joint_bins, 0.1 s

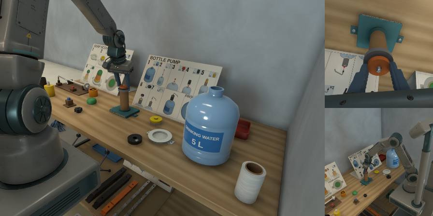R joints -35 21 -21 115 15 29 -13, 542 148 150, 28 8 -96, -30 95 -1, 38. Torso joints 426. Base. Camera -71 -474 429, 76 49 -42, 56 -83 5

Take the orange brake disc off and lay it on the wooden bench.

123 122 127 130 124 130 132 65 128 128 128 128
